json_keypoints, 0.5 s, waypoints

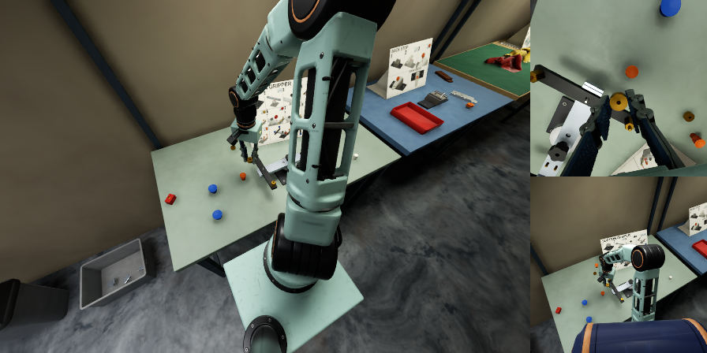R 452 -66 150, 1 0 -100, 70 71 1, 27. Base. Head -27 55. Camera -16 102 719, 51 -26 -82, -46 -89 0
{"arm": {"points": [451.5, -66.5, 270.2, 436.1, -83.0, 150.0, 468.9, -49.9, 150.3]}, "base": [0.0, 0.0, 0.000], "head": [-0.474, 0.960]}

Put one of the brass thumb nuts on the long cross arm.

{"arm": {"points": [409.1, -105.9, 264.5, 405.2, -116.3, 144.6, 411.7, -96.5, 144.4]}, "head": [-0.473, 0.960]}
